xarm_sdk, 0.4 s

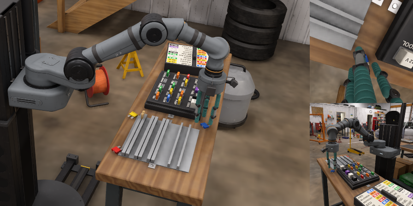R 680 4 39, 1 0 -100, -83 55 -1, 45. Base. Camera 499 -1274 927, -1 83 -55, 99 8 11
arm.set_servo_cartesian([679.9, 3.9, 38.6, -179.4, 0.1, -123.6])
arm.set_gripper_position(301)
base.move(0.0, 0.0, 0.0)

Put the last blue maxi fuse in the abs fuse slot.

arm.set_servo_cartesian([680.1, 4.8, 14.1, -179.5, 0.1, -122.9])
base.move(0.0, 0.1, 0.0)
